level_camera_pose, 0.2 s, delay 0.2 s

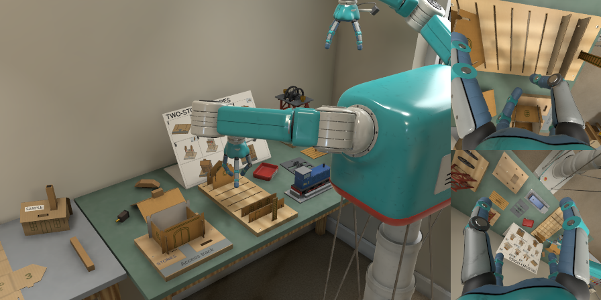R 390 392 1486, 0 100 0, -85 0 -52, 126, tips 0 -73 123, 72 0 123, 0 72 123, -72 0 123. L 21 787 1302, 0 100 1, 100 0 -4, 22, tips 0 18 123, 96 0 109, 0 -18 123, -90 0 114. Base. Camera 931, -1 47 88, 100 2 0
R598598622500600500415500448126t500500500i500500500m500500500r500500500 L505697576500600501600500496022t500500500i500500500m500500500r500500500 B500500500

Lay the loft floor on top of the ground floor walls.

L505697576501600500600499496022r497500497 B520507384
